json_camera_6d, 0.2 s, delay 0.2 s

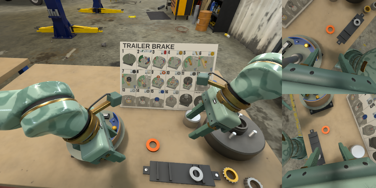R 156 94 400, -45 62 65, 16 -66 74, 62. L -69 142 364, 36 57 74, 42 62 -67, 65. Base. Head -12 42. Camera 1299, 0 -74 -67
{"right": {"position": [0.156, 0.094, 0.400], "rotation": [-0.881, -0.431, -0.198, 0.156, -0.658, 0.737], "gripper": 0.062}, "left": {"position": [-0.069, 0.142, 0.364], "rotation": [0.836, -0.549, 0.017, 0.418, 0.615, -0.668], "gripper": 0.065}, "base": [0.000, 0.000, 0.000], "head": [-0.208, 0.735]}

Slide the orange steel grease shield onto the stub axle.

{"right": {"position": [0.244, 0.133, 0.381], "rotation": [-0.829, -0.458, -0.320, 0.076, -0.660, 0.747], "gripper": 0.062}, "left": {"position": [0.008, 0.129, 0.414], "rotation": [0.851, -0.507, -0.136, 0.275, 0.651, -0.708], "gripper": 0.065}, "base": [0.000, 0.000, 0.000], "head": [-0.207, 0.735]}
